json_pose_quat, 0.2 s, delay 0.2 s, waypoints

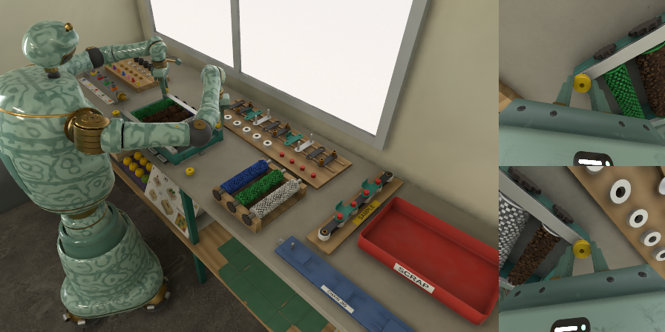R 574 -204 83, 0 -1 -100, 81 -58 0, 30. L 576 197 81, 0 0 -100, -71 -70 0, 30. Base. Camera -142 -1180 888, 51 56 -66, 73 -68 -2
{"right": {"position": [0.574, -0.204, 0.083], "rotation": [0.002, 0.890, 0.457, -0.001], "gripper": 0.030}, "left": {"position": [0.576, 0.197, 0.081], "rotation": [0.001, 0.922, -0.387, 0.002], "gripper": 0.030}, "base": [0.000, 0.000, 0.000]}

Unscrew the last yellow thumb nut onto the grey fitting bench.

{"right": {"position": [0.574, -0.203, 0.082], "rotation": [-0.002, 0.954, 0.301, -0.003], "gripper": 0.035}, "left": {"position": [0.576, 0.196, 0.080], "rotation": [0.001, 0.846, -0.533, 0.001], "gripper": 0.038}}
